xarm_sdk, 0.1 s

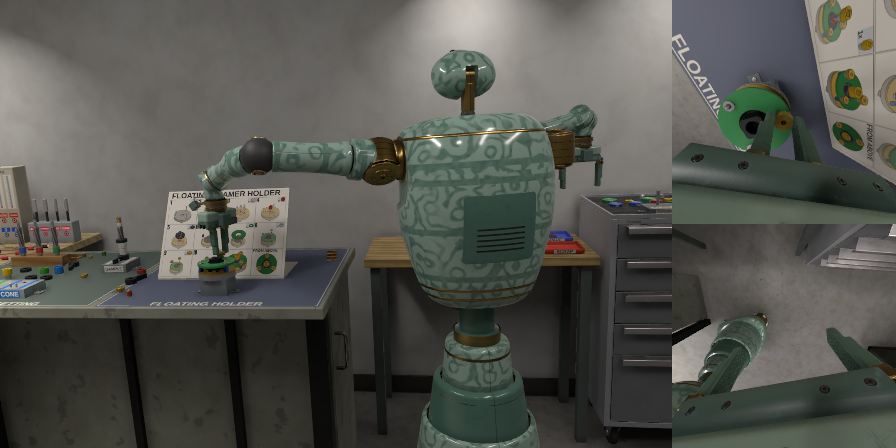R 321 -477 224, 0 0 -100, 0 -100 0, 110. L 271 691 117, -1 0 -100, 67 -74 -1, 25. Base. Camera -1421 539 511, 97 -12 -20, -13 -99 -6
right.set_servo_cartesian([320.7, -476.9, 223.8, 180.0, 0.1, 0.0])
right.set_gripper_position(850)
left.set_servo_cartesian([271.3, 690.6, 116.6, -179.7, 0.2, 42.2])
left.set_gripper_position(190)
base.move(0.0, 0.0, 0.0)

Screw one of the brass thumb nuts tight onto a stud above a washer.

right.set_servo_cartesian([320.2, -476.8, 224.0, 179.9, 0.0, 0.0])
left.set_servo_cartesian([270.7, 690.3, 116.1, -179.7, 0.3, 19.2])
left.set_gripper_position(0)
base.move(-0.1, 0.0, 0.0)
